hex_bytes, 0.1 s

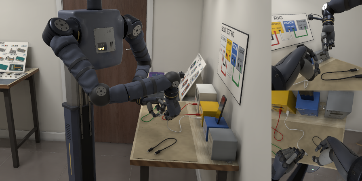R 143 534 1304, -49 66 57, 69 69 -22, 9, tips 15 30 125, 15 63 125, 6 44 74, -10 40 66, -22 39 60. L 133 566 1360, 41 65 -64, -71 67 22, 2, tips 15 -34 107, 19 -57 108, 7 -45 63, -10 -43 55, -22 -42 51. Base. Camera 685, 0 30 95, 100 -1 0

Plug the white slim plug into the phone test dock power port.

800800800800800800E9B800800800800800800800800800800800800800800800800800800800800800FFF7FA82B8227FD7D481C800800800800800800800800800800800800
